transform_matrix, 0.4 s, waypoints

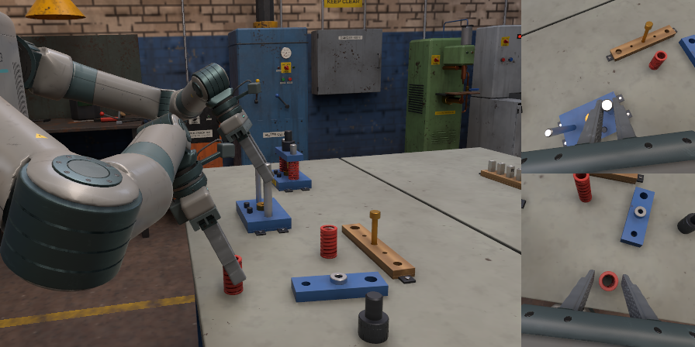R 509 -229 45, 40 1 -92, 2 -100 0, 56. L 644 69 132, 47 -14 -87, -29 -96 0, 20. Base. Camera 406 -968 398, 20 95 -24, 98 -22 -3
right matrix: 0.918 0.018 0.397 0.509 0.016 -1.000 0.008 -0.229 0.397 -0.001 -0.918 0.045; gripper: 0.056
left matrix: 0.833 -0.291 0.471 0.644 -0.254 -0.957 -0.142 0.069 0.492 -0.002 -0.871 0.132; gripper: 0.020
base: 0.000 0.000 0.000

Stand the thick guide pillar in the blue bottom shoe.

right matrix: 0.921 0.027 0.390 0.510 0.025 -1.000 0.010 -0.229 0.390 0.000 -0.921 0.044
left matrix: 0.837 -0.291 0.464 0.645 -0.252 -0.957 -0.146 0.070 0.487 0.005 -0.874 0.100; gripper: 0.000
